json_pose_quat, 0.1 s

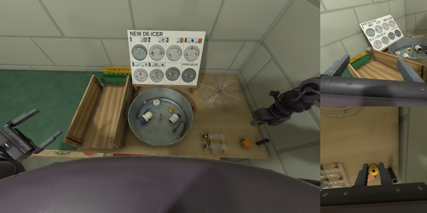R 374 -485 113, 1 0 -100, -5 -100 0, 24. L 282 434 269, 82 -57 -7, -56 -75 -35, 110. Base. Camera 119 2 683, 51 2 -86, 3 -100 0
{"right": {"position": [0.374, -0.485, 0.113], "rotation": [0.001, -1.000, 0.024, -0.003], "gripper": 0.024}, "left": {"position": [0.282, 0.434, 0.269], "rotation": [0.088, 0.647, -0.340, 0.676], "gripper": 0.110}, "base": [0.000, 0.000, 0.000]}

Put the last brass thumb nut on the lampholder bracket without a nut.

{"right": {"position": [0.374, -0.459, 0.139], "rotation": [0.001, -0.999, -0.041, 0.002], "gripper": 0.000}, "left": {"position": [0.284, 0.434, 0.268]}}
